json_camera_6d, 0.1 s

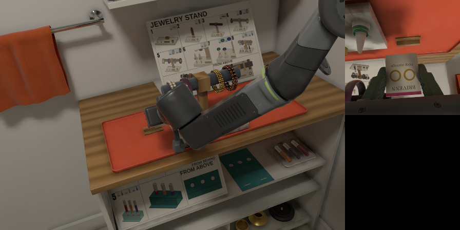R -31 4 826, -19 10 98, -94 27 -21, 49. Base. Camera 569, -11 -82 -56
{"arm": {"position": [-0.031, 0.004, 0.826], "rotation": [0.284, 0.958, -0.047, -0.939, 0.268, -0.215], "gripper": 0.049}, "base": [0.000, 0.000, 0.000]}

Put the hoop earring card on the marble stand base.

{"arm": {"position": [0.017, -0.006, 0.815], "rotation": [0.284, 0.957, -0.050, -0.940, 0.268, -0.212], "gripper": 0.040}, "base": [0.000, 0.000, 0.000]}
